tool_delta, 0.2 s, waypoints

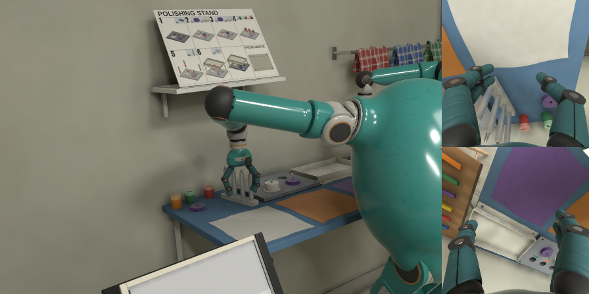R 561 377 1726, 0 100 -1, -39 -1 -92, 126, tips 0 -75 146, 12 74 147, -12 74 147. L 39 466 1431, 2 100 -1, -94 1 -34, 71, tips 0 45 145, 12 -43 147, -12 -44 146. Base. Camera 558, -2 21 98, 100 7 0

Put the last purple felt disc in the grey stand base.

R499500500 L475528502500500495501t500500500i500500500m500500500 B500500500
